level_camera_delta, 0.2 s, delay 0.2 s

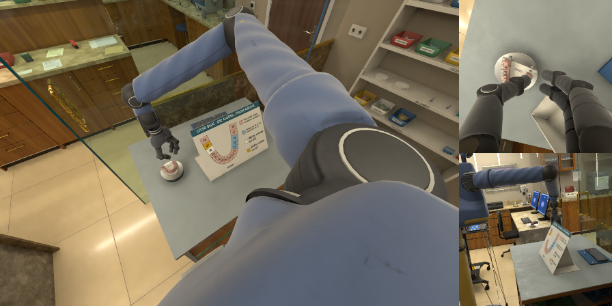R -311 730 562, 8 100 5, 45 -8 89, 16, tips 0 -20 177, 15 18 178, -15 19 178. Base. Head -45 52. Camera 1732, 0 79 61, 100 0 0

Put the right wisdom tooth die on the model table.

R523489551499531502500t500500500i500500500m500500500 B500500500
